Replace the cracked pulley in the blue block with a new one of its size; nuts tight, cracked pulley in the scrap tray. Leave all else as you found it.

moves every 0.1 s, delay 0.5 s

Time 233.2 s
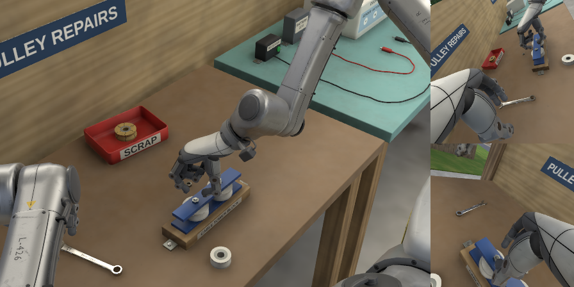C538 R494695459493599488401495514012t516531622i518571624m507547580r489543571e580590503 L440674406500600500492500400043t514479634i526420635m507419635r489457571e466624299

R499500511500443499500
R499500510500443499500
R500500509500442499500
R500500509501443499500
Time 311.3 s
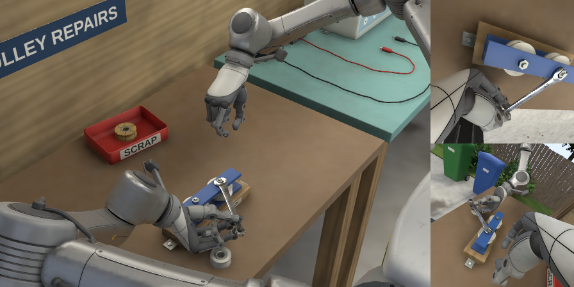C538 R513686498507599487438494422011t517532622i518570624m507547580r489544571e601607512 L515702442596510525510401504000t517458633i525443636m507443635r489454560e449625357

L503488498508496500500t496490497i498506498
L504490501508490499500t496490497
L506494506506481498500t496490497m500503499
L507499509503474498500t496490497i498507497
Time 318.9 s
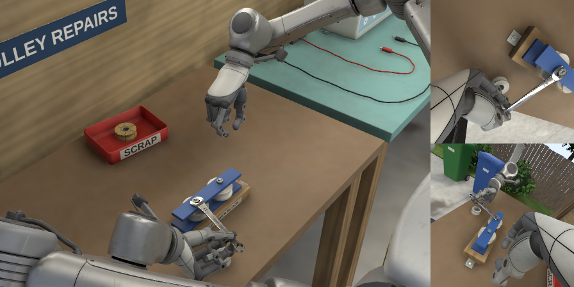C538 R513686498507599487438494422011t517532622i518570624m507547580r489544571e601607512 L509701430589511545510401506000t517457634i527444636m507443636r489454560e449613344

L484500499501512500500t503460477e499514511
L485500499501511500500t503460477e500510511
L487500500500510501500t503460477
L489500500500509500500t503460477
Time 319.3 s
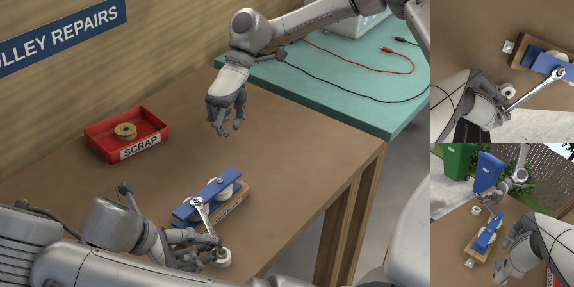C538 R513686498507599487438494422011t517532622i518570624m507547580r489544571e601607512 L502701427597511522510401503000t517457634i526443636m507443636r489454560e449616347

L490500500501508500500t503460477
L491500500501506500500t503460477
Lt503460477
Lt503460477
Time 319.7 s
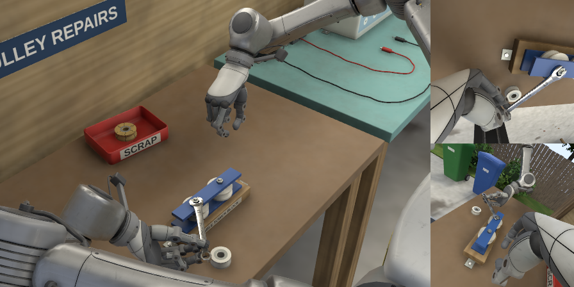C538 R513686498507599487438494422011t517532622i518570624m507547580r489544571e601607512 L496701426599511504511401501000t517457634i526444636m507443636r489454560e449619352

Lt503460477
Lt503460477
L499500499500499500500t501464481i494521489m498518489
L502500499500496500500t500472487i495518492m499514492
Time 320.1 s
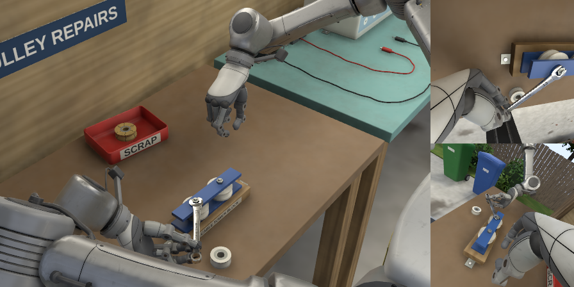C538 R513686499507599487438494422011t517532622i518570624m507547580r489544571e601607512 L493701426599511494511401500000t517457634i526444636m507443636r489454560e450621355

L505500498500493500500t498478491i496514494m499511494
L507499499500492500500t498482493i496512495m497508496
R499499496500501500500t500499500i500501500 L508498498501494500500t498484494i496511495m497506497
R496499488500503500500 L507497495t497486495i498510496
R490499478501507500500t500499500i500501500 L505495493501498500500t497487495i498509496
R484499466501511500500 L503492494503499500500t497488496i498509497m499505498
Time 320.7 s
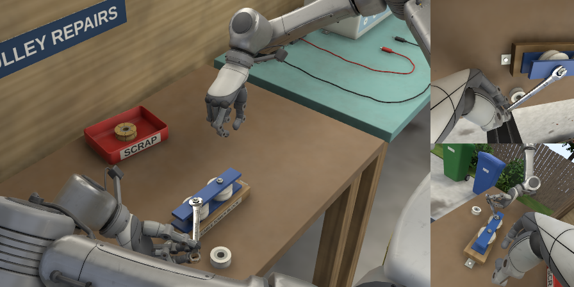C538 R513686498507599487438494422011t517532622i518570624m507547580r489544571e601607512 L494702426599511497511401500000t517458634i527444636m510443635r489454560e449620353

R479498456500513501500e488490494 L502489497505499500500t497488496
R477498451500515501500e483486491 L500488502507496500500t497489497i498509497
R476499449500516501500 L498490508506491500500t497489497i498508497m499504498
R476499449500516501500 L496495516503485500500t497489497e499501492
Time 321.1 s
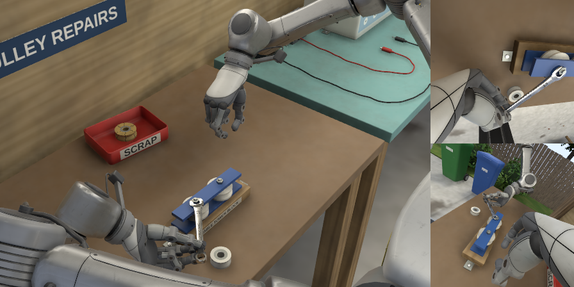C538 R511686495507599486435494424012t516531622i518571624m507547580r489544571e600606512 L496701425599511504511401500000t517459634i526443636m508443636r489454560e449619349

R477499450500515501500 L495499522501480500500t497489496e499502495
R478498453500514501500 L495501523500479500500t497489496e499503496
R481498460500513501500 L495501520500481500500t497489496e499504497
R487499471500510500500 L497501515500485500500t497489497
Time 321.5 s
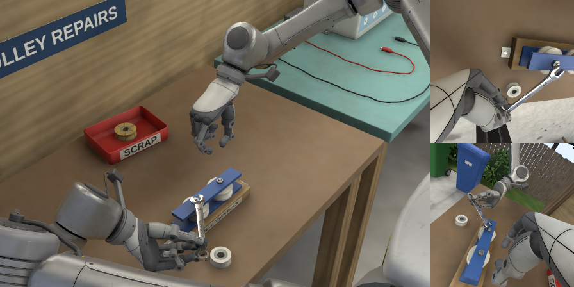C538 R502686477505599486421495438012t516531622i518571624m507547580r489544571e594599508 L497697425599510509511401493000t517460635i526443636m507444636r489454560e448618343

R493499482500506501500 L499500509500490500500t497489497
R498499492 L500500504t497489496
Lt497489496
Lt497489496
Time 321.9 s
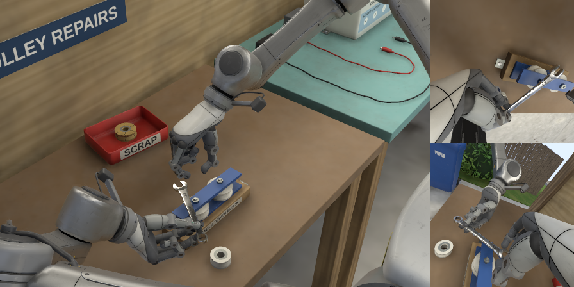C538 R492686457501599485410495456012t516531622i518571624m507547580r489544571e582592500 L494697435593510535512401496000t517460634i526443636m507444636r489454560e448619341

Lt497489497
Lt497489497
Lt497489496
L502499500t497489496m500503498
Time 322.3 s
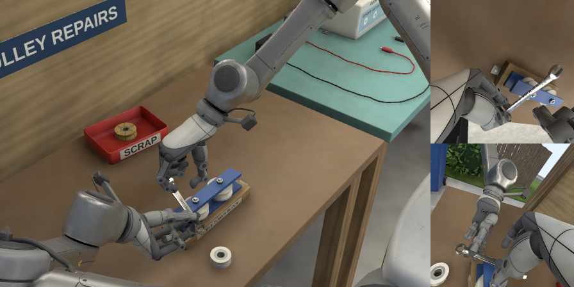C538 R489686451500599486407494463012t516531622i518571624m507547580r489544571e579590498 L493697439588510546513401497000t517460635i526443636m507444636r489454560e447619340

L503499501t497489496
Lt497489497
Lt497490497
L501499499t497490497
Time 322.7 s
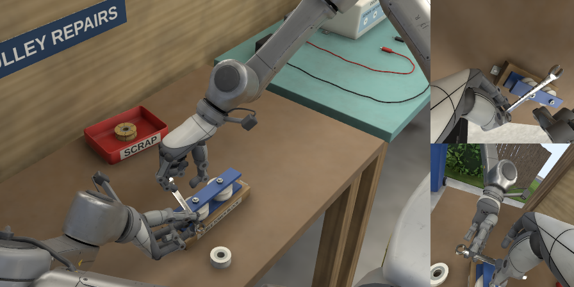C538 R489686451499599485407494463012t516531622i518571624m507547580r489544571e579590498 L493697439588510546513401497000t517460635i526443636m507444636r489454560e447619340

R501500499 Lt497489497m500503499
R502506500500501500500 Lt497489497
R502514501 Lt497489496
R502517501500502500500 Lt497490496
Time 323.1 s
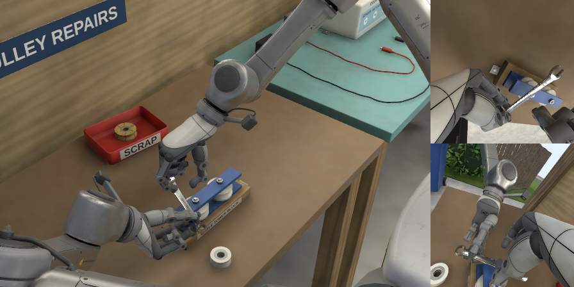C538 R489686451499599485407494463012t516531622i518571624m507547580r489544571e579590498 L493697440588510546513401497000t517459635i526443636m507443635r489454560e447619341

R501514501 Lt497490496
R501510500 Lt497490497
R501508500 Lt497489497
R502507500500500500500 Lt497489496
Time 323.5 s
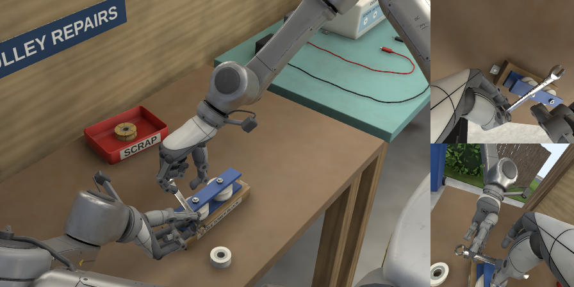C538 R489689451499599485407494464012t516531622i518571624m507547580r489544571e578592499 L493697439588510546513401497000t517459635i526443636m507443636r489454560e447619340

R502506500 Lt497489496
R501504500 Lt497490496
Lt497490497
R501499499 Lt497490497
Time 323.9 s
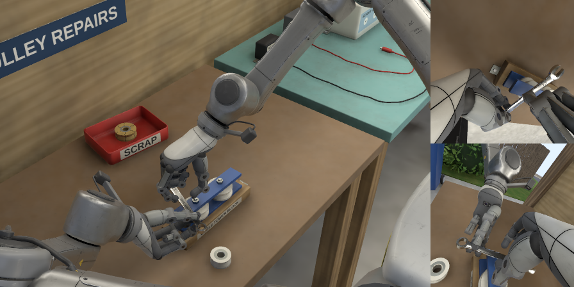C538 R489694452499599485406494465012t516531622i518571624m507547580r489544571e577596500 L493697439588510546513401497000t517459635i526443636m507443636r489454560e448619340

Rt500501500i500499500 Lt497489497
Rt501505500i501495500 Lt497489496
Lt497489496
Rt501505500i501495500 Lt497489496
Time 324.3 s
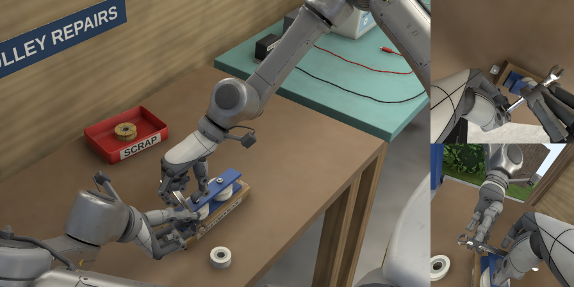C538 R489696452499599485406494465012t516531622i518571624m507547580r489544571e576598500 L493697440588510546513401497000t517460634i526443636m507443636r489454560e447619340

Rt501505500i500495500 Lt497490497
Rt501505500i500495500 Lt497490497
Rt500501499i500498499 Lt497490497
Rt500503499i500497498m500500498r500500498 Lt497489497
Rt500503499i501496498m500500496r500500497 Lt497489497
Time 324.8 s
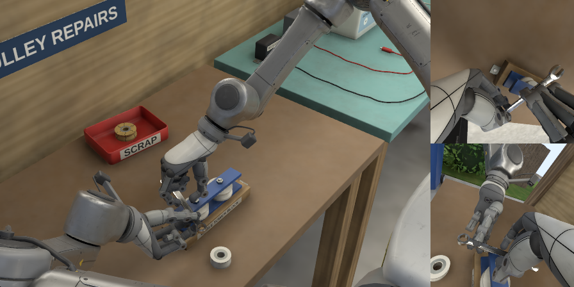C538 R489696452499599485406494465005t517535622i519566624m507547580r489544571e576597500 L493697439588510546513401497000t517459634i526443636m507443636r489454560e447619340

Rt500504499r500500497 Lt497489497
Ri501495498m500500497r500500497 Lt497489496
Rt500504499m500500497r500500497 Lt497489496
Rt500504499m500500497r500500497 Lt497489496
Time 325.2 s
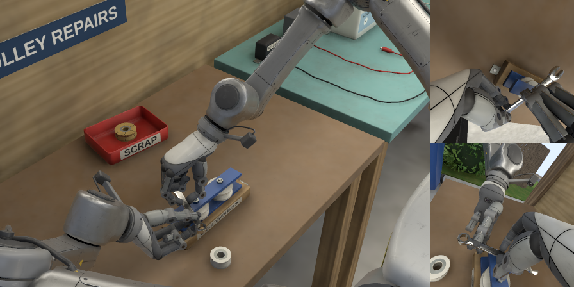C538 R489696452499599485406494465000t518539622i519563623m507547579r489544571e576597500 L493697439588510546513401497000t517460634i526443636m507443636r489454560e447619340

Rm500500497r500501497 Lt497489497
Rm500500497r500501497 Lt497489497
Lt497489497
R502499500m500501498r500501498 Lt497489496
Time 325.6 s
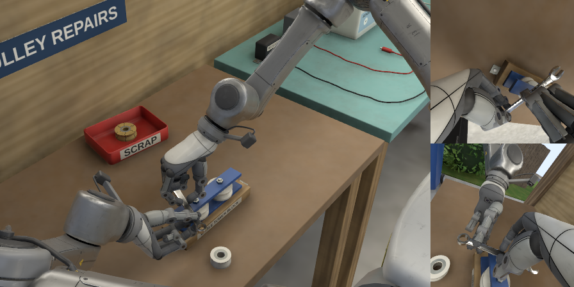C538 R489696452499599485406494465000t518539622i519563624m507547575r489544567e576597500 L493697439588510546513401497000t517459634i526443636m507443636r489454560e447619340

Lt497489496
Lt497489496
Lt497489497
Lt497489497
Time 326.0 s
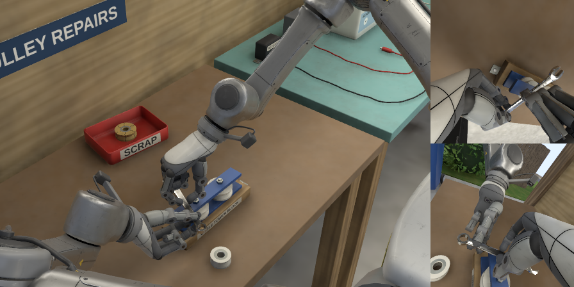C538 R489696452499599485406494465000t518539622i519563624m507547571r489545563e576597500 L493697439588510546513401497000t517459635i526443636m507443636r489454560e447619340

Lt498494498i499505498m500502499
Lt500499500i500501500m500501500
Lt500501500i500499500m500499500
hold
R501499500 Lt500500499i500499499m500499499
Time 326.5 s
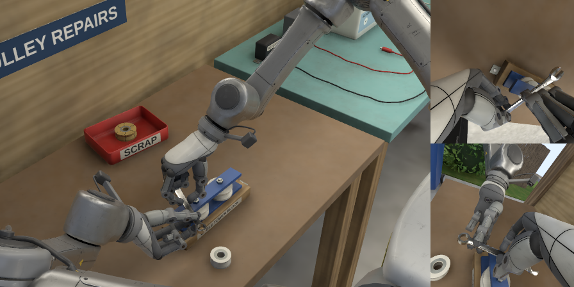C538 R489696452499599485406494465000t518539622i519563624m507548570r489545562e576597500 L493697439588510546513401497000t517459635i526443636m507443636r489454560e447619340

Lt500501500m500498500
Lt499504500i500496500m500496500
Lt499507500i499490500m500491500r500502504
Li499492500r500501506
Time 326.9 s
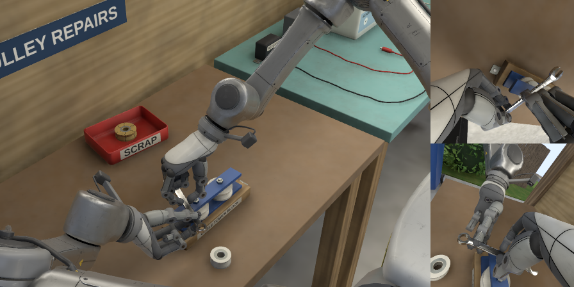C538 R489696452499599485406494465000t518539622i519563624m507548570r489545562e576597500 L493697440588510546513401497003t517461635i526442637m507442636r489454560e447619340

Lt500502500i500496500r500501506
Lt500499500m499499500r500501506
Lt500498500i500501500r500501505
L499499498
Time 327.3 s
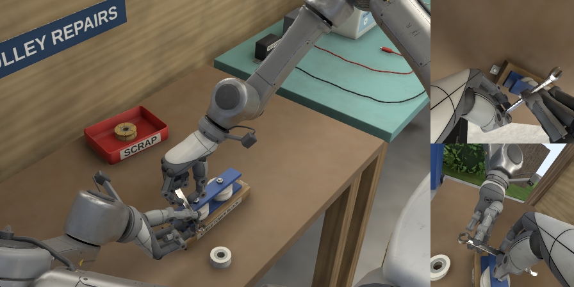C538 R489696452499599485406494465000t518539622i519563624m507548570r489545562e576597500 L493697440588510546513401497009t516464635i526439636m507439636r489454561e447619340

L492498495
L486497490
L484496485
R500496499 L483495477e500496481
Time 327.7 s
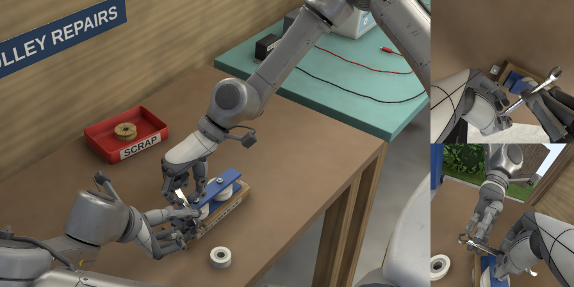C538 R489696452499599485406494465000t518539622i519563624m507548570r489545562e576597500 L493697439588510546513401497018t516467635i526432636m507433636r489456569e447619340

R498489498500499500500 L481493466e501494470
R490485495500496500500 L479491457e503493463
R474488489500491500500 L477491452e505494460
R460494484500486500500 L476491451e507494460
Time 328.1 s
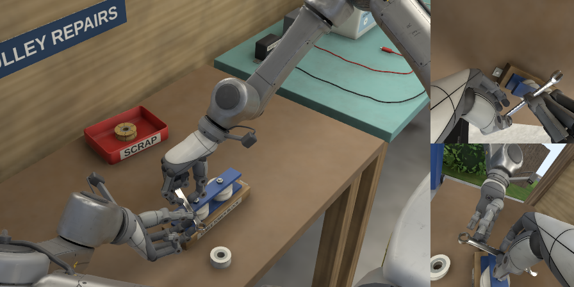C538 R489696452499599485406494465000t518539622i519563624m507548570r489545562e576597501 L489696437588510546513401497016t516466635i525433636m506433635r489456571e447619336

R454498483500484500500 L475492451e508501458
R454499482500484500500 L476491451
R455499482500484501500 L476490450
R455498482500484501500 L477490450
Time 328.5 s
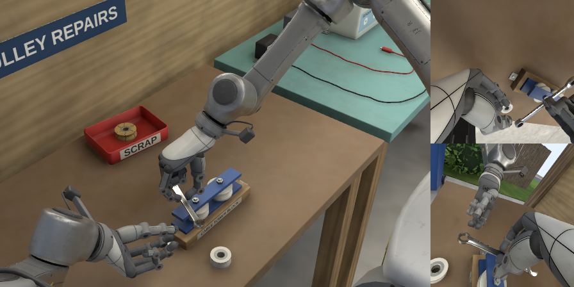C538 R486692451500599485408494461000t518539622i519562624m507548570r489545562e572596498 L480694422588510546513401497016t516466635i525433636m506433635r489456571e449615320

R455499483500484501500 L477490451
R455501484500484501500 L477491453
R459508485500485501500t501505498i500496499 L478491456
R468518488500489501500 L481493461
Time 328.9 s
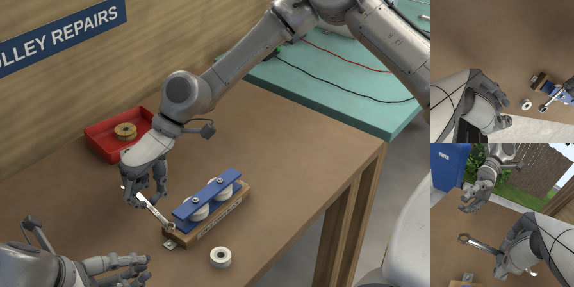C538 R466692443505599486419495441000t518539622i519562624m507548570r489545562e555605489 L469690401588510546513401497016t516466635i525433636m506433635r489456571e453615301

R484528493500494501500 L487494472
R496535499 L494495484
R501537502t501505498i501494497
R502533501
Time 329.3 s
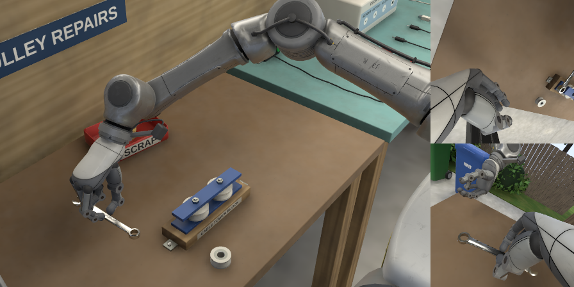C538 R447692436508599487436495423000t518539622i519562624m507548570r489545562e536621474 L459687381588510547513401497016t516466635i525433636m506433635r489456571e460614288

R502523500 L501499500
R502514500
R502509500
R502507500
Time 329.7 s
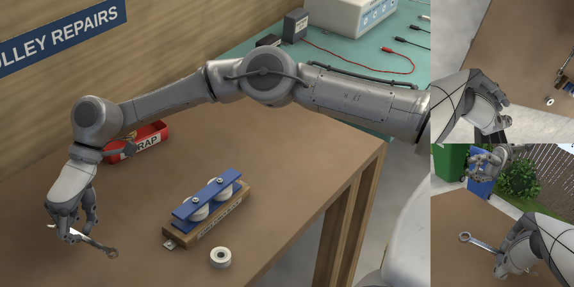C538 R440705433509599487443494418000t518540622i519563624m507548570r489545562e531637466 L453685370588510546513401497016t516466635i525433636m506433635r489456571e462614283

R502506500
R503505500t501503499i501497499
R503502500t500501500i500499500
Rt500499500i500501500
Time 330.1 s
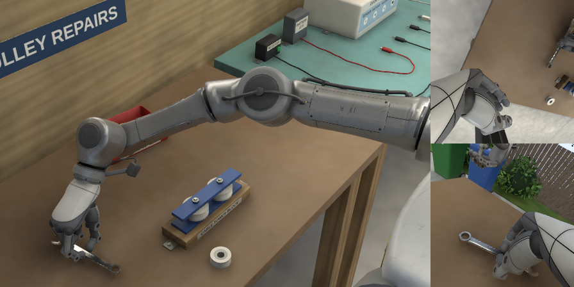C538 R440715433509599487442494418000t518540622i519563624m507548570r489545562e530643465 L453685370588510546513401497016t516466635i525433636m506433635r489456571e462614284

hold
Rt500498500i500502500
Rt500498500
Rt499496500i499505500
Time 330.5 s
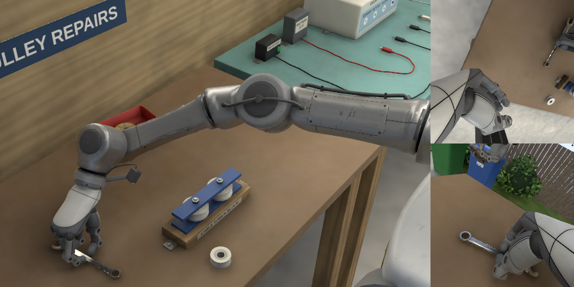C538 R440718433508599487442494419000t518539622i519563624m507548570r489545562e530645465 L453685370588510546513401497016t516466635i525433636m506433635r489456571e462614284

Rt499494500i499506500m500499504r500499504
Rm500500506r500499506
Ri500502500m500500507r500499506
Rm500500506r500499505
hold
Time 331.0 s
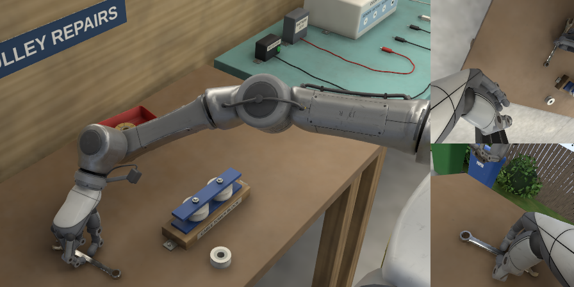C538 R440718434508599487442494418004t517537622i518566624m507548570r489545562e530645465 L453685370588510546513401497016t516466635i525433636m506433635r489456571e462614284

Ri500499499r500500502
hold
Rm499500501r500500501
hold
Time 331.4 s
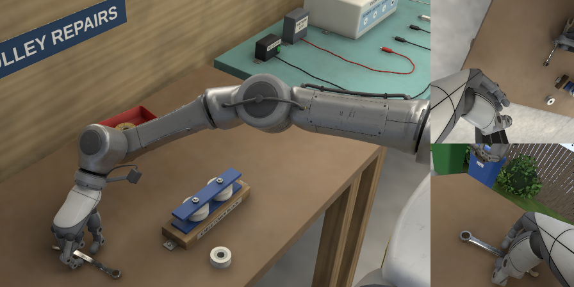C538 R440718434508599487442494418011t517532622i518570624m507547578r489544569e530645465 L453685370588510546513401497016t516466635i525433636m506433635r489456571e462614284

Rm500500501
R503499500
hold
R503498500
R503498500
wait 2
R503494500
R503487500
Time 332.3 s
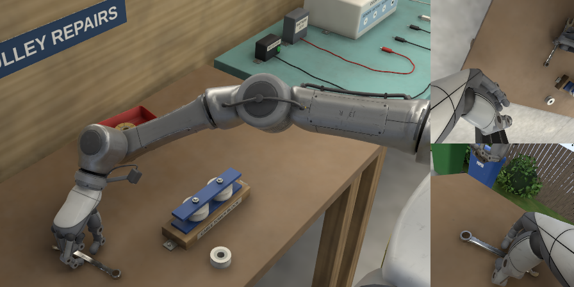C538 R440718434508599487442494418010t517532622i518570623m507547580r489544571e530644465 L453685370588510546513401497016t516466635i525433636m506433635r489456571e462614284

R502478500
R502471500
R503463500
R503457500
R502456500
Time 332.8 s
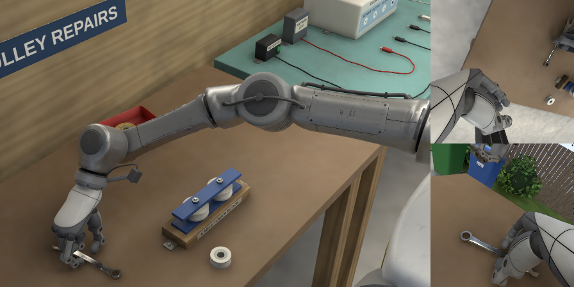C538 R440717434508599487442494418010t517532622i518570623m507547580r489544571e530642466 L453685370588510546513401497016t516466635i525433636m506433635r489456571e462614284

R502461500500500500500
R502471500
R502481500
R502490500
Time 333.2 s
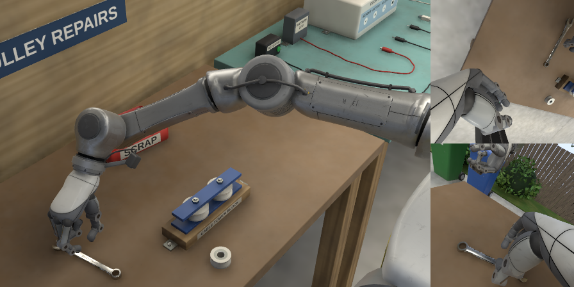C538 R440704434508599487442494419010t517532622i518570623m507547580r489544571e532631468 L453685370588510546513401497016t516466635i525433636m506433635r489456571e462614284

hold
R503499500
hold
hold
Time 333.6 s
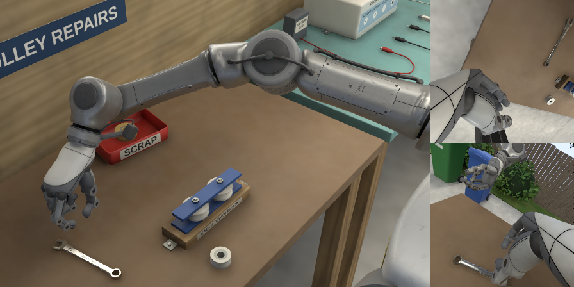C538 R440689433508599488442494419010t517532622i518570623m507547580r489544571e532623468 L453685370588510546513401497016t516466635i525433636m506433635r489456571e462614284

hold
hold
hold
hold
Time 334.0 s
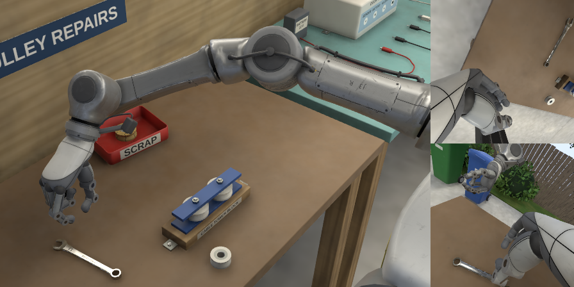C538 R440688434508599487442494419010t517532622i518570623m507547580r489544571e533623468 L453685370588510546513401497016t516466635i525433636m506433635r489456571e462614284

hold
hold
hold
hold
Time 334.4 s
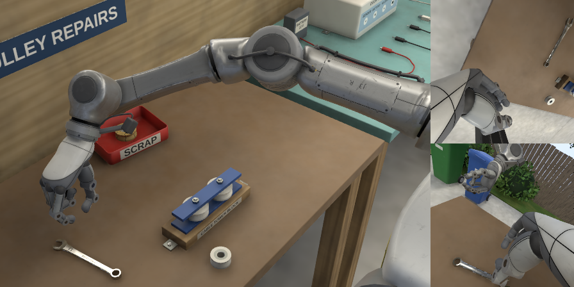C538 R440688434508599487442494419010t517532622i518570623m507547580r489544571e533623468 L453685370588510546513401497016t516466635i525433636m506433635r489456571e462614284

hold
hold
hold
hold
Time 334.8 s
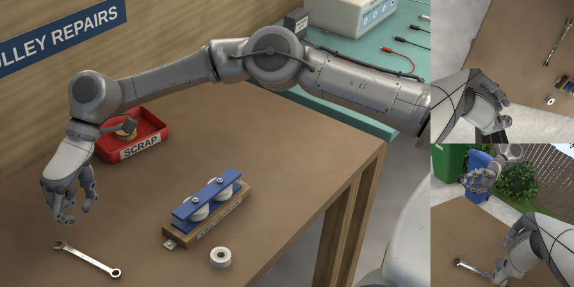C538 R440688434508599487442494419010t517532622i518570623m507547580r489544571e533623468 L453685370588510546513401497016t516466635i525433636m506433635r489456571e462614284

done
